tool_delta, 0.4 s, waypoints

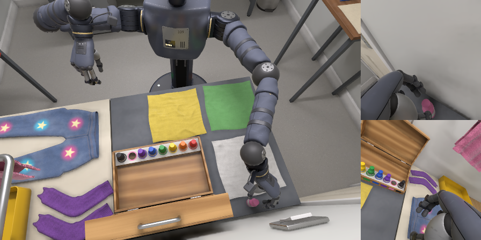R -307 590 453, 0 100 0, -12 0 -99, 38, tips 15 20 125, 24 73 125, 6 73 125, -10 40 66, -22 39 59. L 269 768 35, -16 93 -34, -90 0 43, 36, tips 15 -21 124, 24 -72 125, 6 -72 126, -10 -40 66, -21 -39 60. Base. Camera 863, -1 91 42, 100 1 0

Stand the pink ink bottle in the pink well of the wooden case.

R500500500500500500499t500500500i500500500m500500500r500500500l500500500 L495498525500500500499t500500500i500501500m500500500r500500500l501500499 B500500500
